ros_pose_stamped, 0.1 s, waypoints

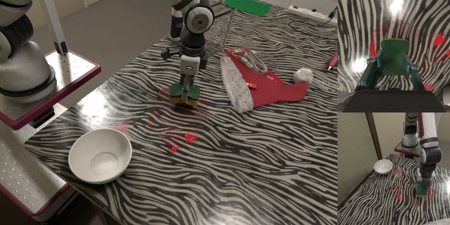R 766 260 63, 1 0 -100, 40 -92 0, 48. Camera 968 -234 547, -30 59 -75, 84 53 8
pose: {position: {x: 0.7658, y: 0.2595, z: 0.0628}, orientation: {x: 0.979, y: 0.205, z: 0.007, w: 0.000}}
gripper: {position: 0.0476}

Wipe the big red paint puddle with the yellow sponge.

pose: {position: {x: 0.7355, y: 0.2978, z: 0.0379}, orientation: {x: 0.979, y: 0.203, z: 0.005, w: -0.004}}
gripper: {position: 0.0464}
